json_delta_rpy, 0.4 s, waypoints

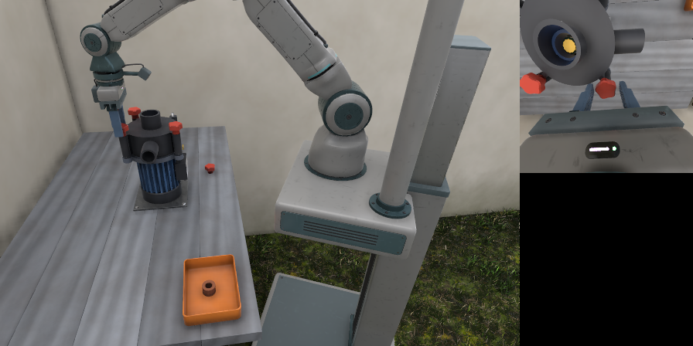R 626 122 1023, 0 0 -100, -47 88 0, 47. Base. Camera 33 814 1401, 24 -82 -52, -96 -29 2

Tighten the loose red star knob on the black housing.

{"arm": {"position": {"x": -2.3, "y": 0.2, "z": -2.3}, "rotation": {"roll": 0.0, "pitch": 0.0, "yaw": 28.6}}, "base": {"forward": 0.1, "left": 0.0, "turn_left": 0.0}}
